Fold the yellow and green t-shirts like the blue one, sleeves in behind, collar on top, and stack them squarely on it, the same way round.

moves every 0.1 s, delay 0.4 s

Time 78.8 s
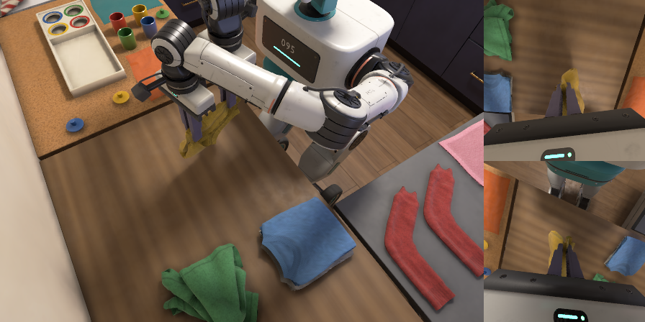C559 R491647383499600498573499432009e458587451 L471653362500600500427500568009e539603335

R503497484499487500500 L514497478500487500500e517496491
R502498484499487501500 L514498478500488499500
R503499484499487501500 L513498478499488500500
R502499483499487500500 L514499478499487500500
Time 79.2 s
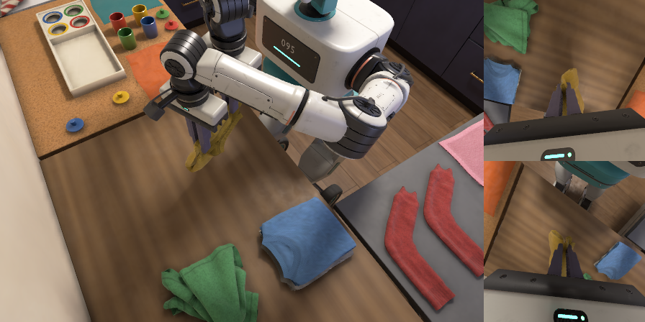C559 R492644377498600497584500446009e461588446 L476651352500600500416500554009e546602330

R502500482499487500500 L515500478500487500500
R502500482499487500500 L514500478500487500500
R502500481499487501500 L515500479500487500500
R502500481499487501500 L515500479500487499500
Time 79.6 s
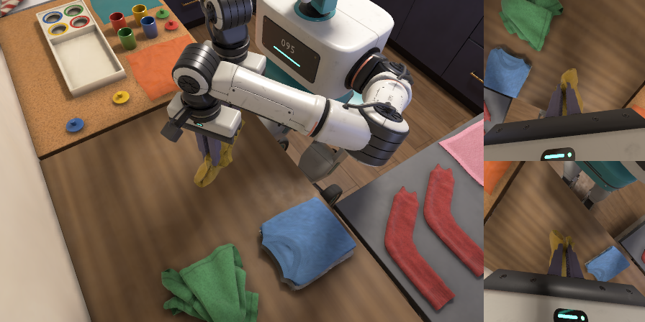C559 R493643369498600496593500464009e464590440 L483649342500600500407500537009e553602326

R503500481499487500500e512503487 L515500479500487499500
R502500483499489500500 L513500482500488500500
R501500485498490500500 L512500485499490500500
R501500489499492500500 L509499489499493500500
